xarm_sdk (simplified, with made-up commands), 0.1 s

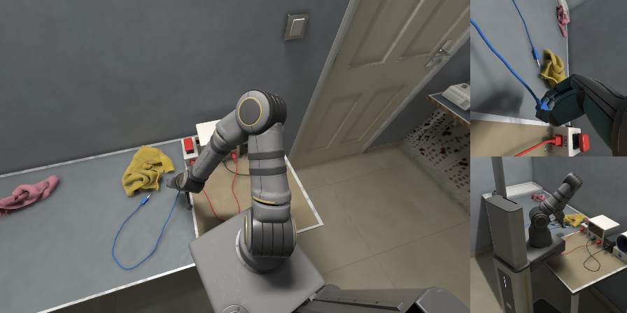R 417 139 79, 24 -23 -94, 70 71 1, 13, tips 14 25 104, 18 51 105, 4 50 105. Base. Head -30 54. Camera 2 122 776, 51 -29 -81, -50 -86 0
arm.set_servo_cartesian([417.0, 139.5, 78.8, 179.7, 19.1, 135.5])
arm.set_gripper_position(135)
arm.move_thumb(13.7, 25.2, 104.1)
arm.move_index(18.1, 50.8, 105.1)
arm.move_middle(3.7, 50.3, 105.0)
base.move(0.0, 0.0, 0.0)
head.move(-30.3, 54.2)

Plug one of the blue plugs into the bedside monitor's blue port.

arm.set_servo_cartesian([420.4, 71.6, 76.4, 180.0, 18.9, 147.7])
arm.set_gripper_position(2)
arm.move_thumb(14.5, 42.2, 98.3)
arm.move_index(17.4, 41.0, 101.7)
arm.move_middle(4.1, 44.4, 102.7)
head.move(-30.1, 54.2)
